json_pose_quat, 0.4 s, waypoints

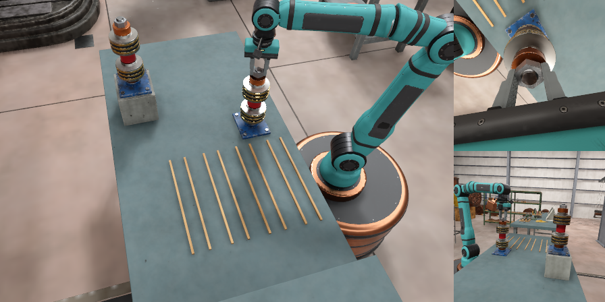R 448 -179 279, 0 0 -100, 94 -34 0, 36. Camera 890 746 1111, -22 -58 -79, -95 30 4
{"arm": {"position": [0.448, -0.179, 0.279], "rotation": [0.000, -0.817, -0.576, -0.003], "gripper": 0.036}}

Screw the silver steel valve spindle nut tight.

{"arm": {"position": [0.449, -0.180, 0.279], "rotation": [-0.001, -0.996, -0.092, -0.001], "gripper": 0.020}}
